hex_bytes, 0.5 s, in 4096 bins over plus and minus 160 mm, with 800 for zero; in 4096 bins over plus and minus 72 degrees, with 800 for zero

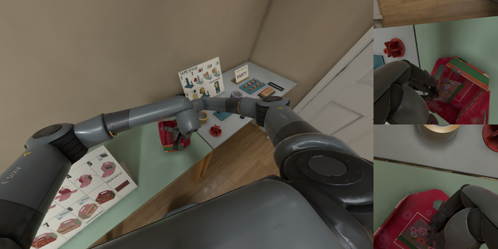R -43 663 484, -77 63 -9, 63 77 11, 0, tips 17 41 123, 24 54 124, 6 54 124, -14 43 56. L -58 514 353, -69 56 46, -69 -70 -18, 96, tips 16 10 123, 29 -101 125, 6 -103 125, -13 -41 67. Base. Head -19 52. Camera 750, 0 79 61, 100 0 0

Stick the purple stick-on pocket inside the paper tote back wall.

800800800800800800FFF80080080080080080080080080080080080083071D9196BB88375E01580B8167F68037E47FD8007DB800800800800800800800800800
